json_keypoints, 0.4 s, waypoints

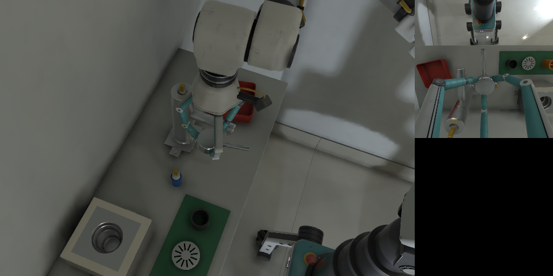R 461 -31 158, 1 1 -100, 55 84 1, 41, tips 0 -24 198, 23 14 199, -25 15 199. Base. Camera 369 355 840, 13 -49 -86, -95 -31 4
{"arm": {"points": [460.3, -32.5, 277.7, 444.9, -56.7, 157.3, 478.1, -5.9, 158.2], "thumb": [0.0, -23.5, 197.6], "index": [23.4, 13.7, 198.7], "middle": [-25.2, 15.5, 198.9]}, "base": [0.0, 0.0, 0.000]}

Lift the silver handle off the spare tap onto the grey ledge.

{"arm": {"points": [432.4, -9.1, 177.7, 420.9, -28.0, 57.7, 445.2, 9.8, 57.8], "thumb": [0.0, -5.6, 192.6], "index": [-9.7, 0.6, 186.6], "middle": [8.8, 1.4, 185.9]}, "base": [-0.2, 0.0, 0.000]}
